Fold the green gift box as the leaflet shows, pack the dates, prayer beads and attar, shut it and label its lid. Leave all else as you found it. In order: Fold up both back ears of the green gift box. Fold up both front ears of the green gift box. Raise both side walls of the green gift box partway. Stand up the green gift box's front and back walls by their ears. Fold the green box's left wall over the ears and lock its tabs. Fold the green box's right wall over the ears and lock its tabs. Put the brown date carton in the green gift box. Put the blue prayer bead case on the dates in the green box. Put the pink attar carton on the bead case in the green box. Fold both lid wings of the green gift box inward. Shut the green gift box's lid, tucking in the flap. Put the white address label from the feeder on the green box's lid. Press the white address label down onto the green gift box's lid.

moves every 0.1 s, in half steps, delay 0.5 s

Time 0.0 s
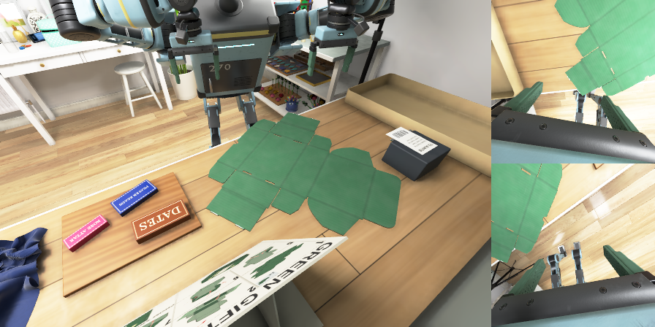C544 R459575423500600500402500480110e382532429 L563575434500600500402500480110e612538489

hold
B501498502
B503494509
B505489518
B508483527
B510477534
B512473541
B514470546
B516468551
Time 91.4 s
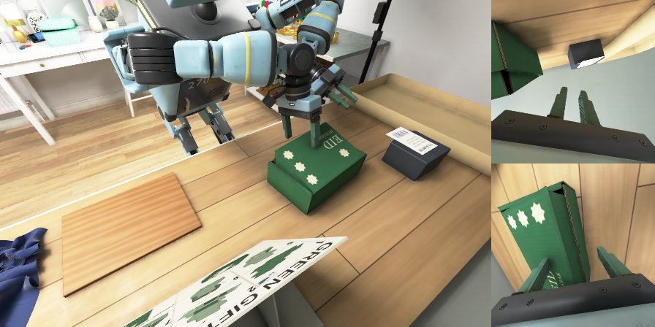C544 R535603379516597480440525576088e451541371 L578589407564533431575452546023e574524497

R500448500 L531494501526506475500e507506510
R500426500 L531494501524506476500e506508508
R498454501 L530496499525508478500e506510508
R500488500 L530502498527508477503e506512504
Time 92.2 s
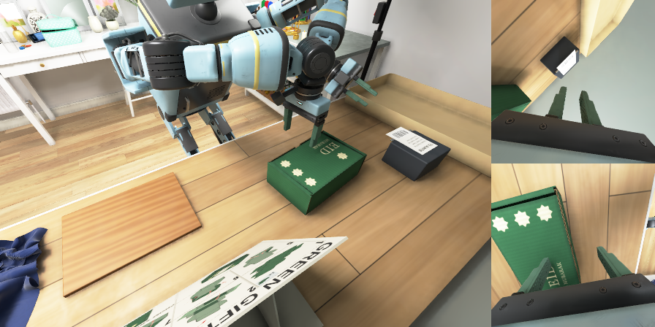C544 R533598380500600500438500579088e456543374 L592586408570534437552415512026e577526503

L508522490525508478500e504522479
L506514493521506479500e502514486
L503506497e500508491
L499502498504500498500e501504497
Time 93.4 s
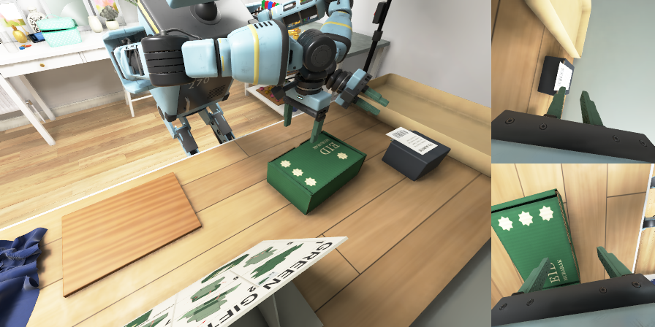C544 R533596381500600500438500579088e456542375 L600592404575532443517406470029e579534498

R448498405497500499496 L534526474e487492466
R449498407 L531516475e491498475
R453496414497502499495 L523508483498500501483e495502485
R461496428 L509496491e500500500
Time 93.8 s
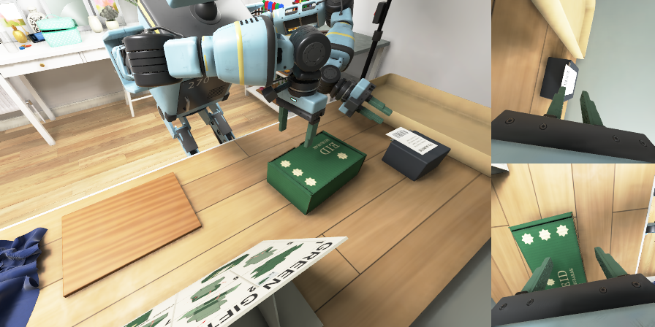C544 R526592368501600499438501578079e449540370 L605599401576532443517406470029e582543496

R473500449 L502490499e502502505
R488500477 Le502502505
hold
R500500500
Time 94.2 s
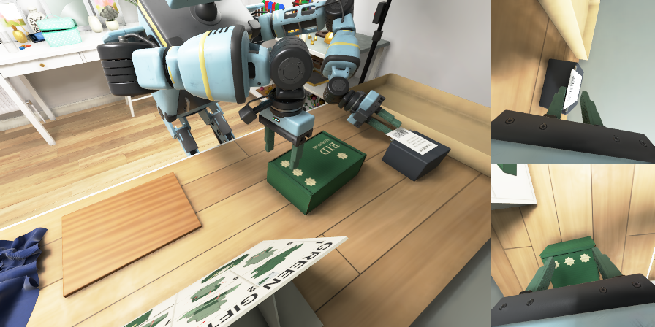C544 R515591347502600498438502578070e438542364 L612605395576532443517406470029e580544490

L500500500500500500488
hold
hold
hold
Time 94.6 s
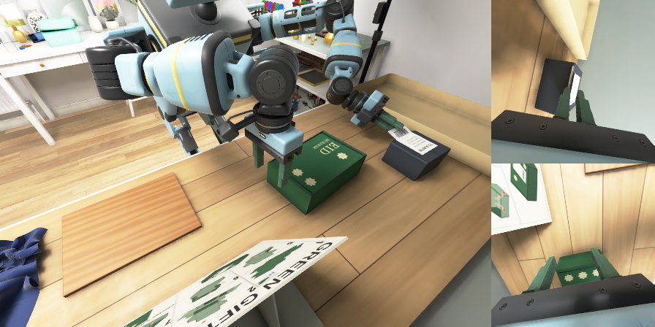C544 R508591335502600497439503579065e435543362 L614604394575532442517406471012e580545490

hold
hold
L474466511e509498529
L446436522e513498544
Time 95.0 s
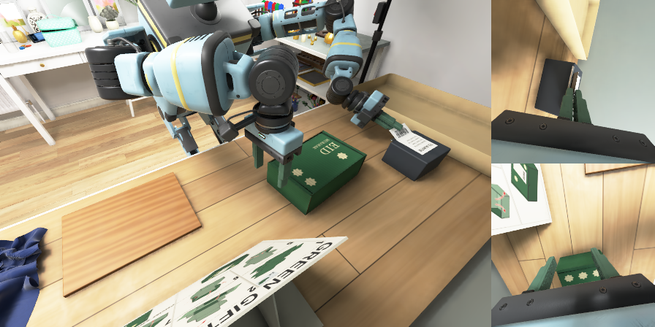C544 R508591335502600497439503579065e434542362 L614605395575532442517406471000e580545490

L423436510499500498500e503492516
L410454486497498497500e486484469
L404472467496496495500
L403480460496494495500
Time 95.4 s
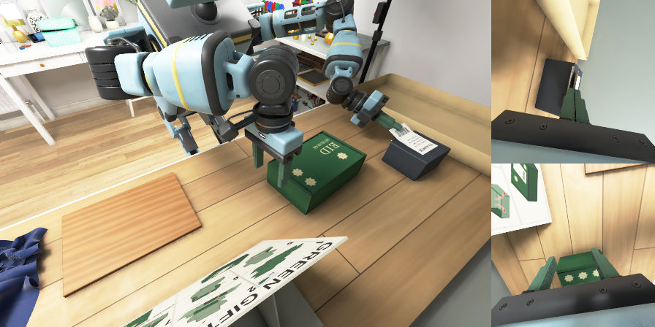C544 R508591335502600497439503579065e434542362 L614604395575532442517406471000e580545490

L403486460494494496500e458488416
L401486459494494496500e447484412
L402490458494494496500e444496414
L402498458494494496500e443510418
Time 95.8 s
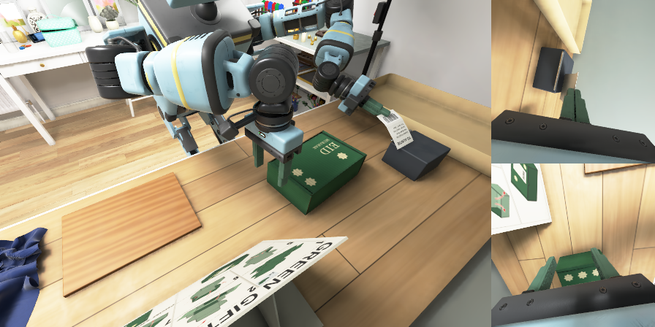C544 R508591336502600497439503579065e435543362 L598592396576530442517405472000e581543492

L401504459494496496500e430502417
L401508461493496494500e412492417
L403508460493494494500e406496422
R500498500 L405508459494494496500e402494432
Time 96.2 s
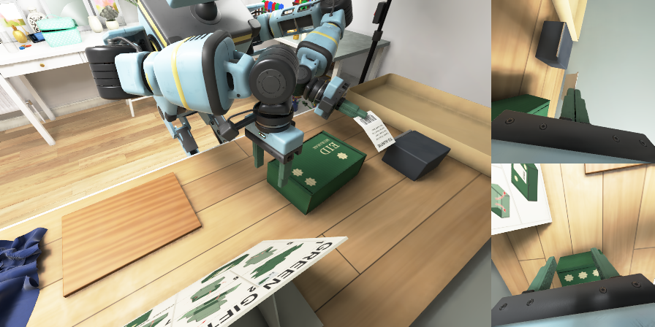C544 R508591335502600497439503579065e435542362 L577588387579525444515404477000e571540474

L419508466494496496500e414504446
L438506475494496496500e447522465
L467502486e477522482
hold
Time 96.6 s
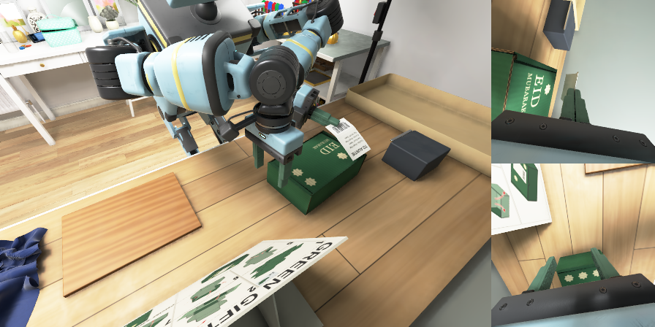C544 R508591335502600497439503579065e435543362 L555589378582520446512402483000e556540456

L500500500
hold
L500502500
L500508500
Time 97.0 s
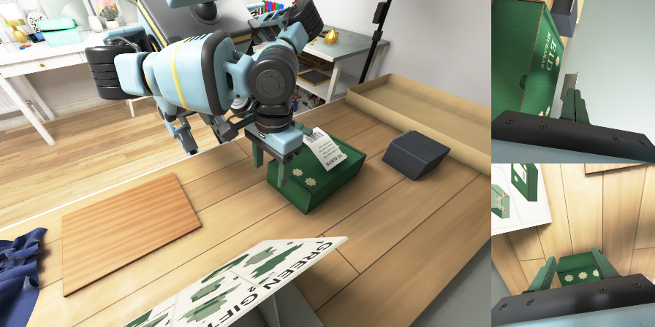C544 R508591335502600497439503579065e435542362 L537590370585515449510401488000e537543443

L499516498
L498526501
L497534503
L497536503
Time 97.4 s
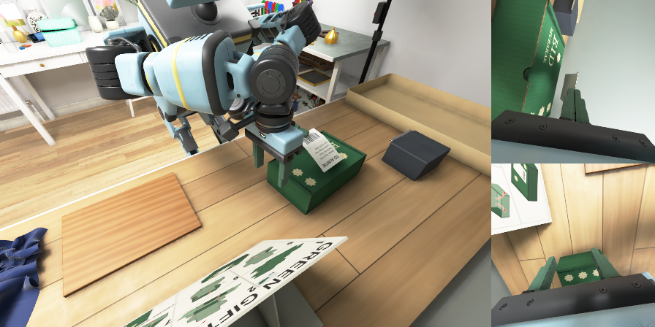C544 R508591335502600497439503579065e435542362 L536590370585514449510401488000e537543443

L495534504
L497532503
L499524503500498500514e500526496
L498508501e504520498
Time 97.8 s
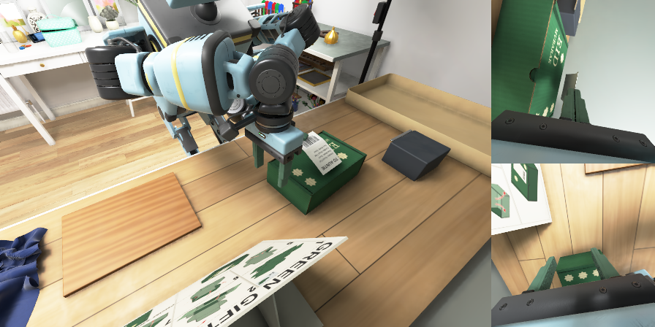C544 R508591335502600497439503579065e435542362 L536593370585515449510401488000e537545443

L500494500
hold
R503502503 L500498500
R524502520
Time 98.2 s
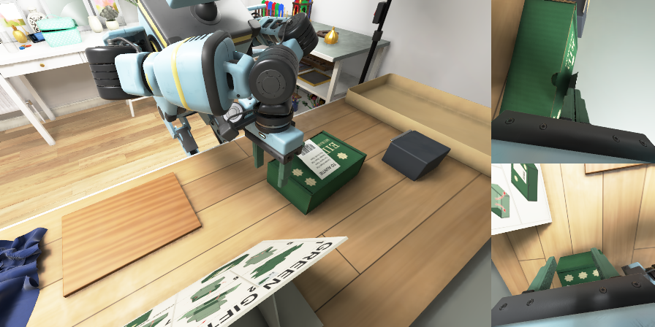C544 R508591335502600497439503579065e435542362 L535601371585514449510401488000e536550441

R548506538 L499498503
R560508545 L491500513
R560508545 L480500524
R558508546 L474496534
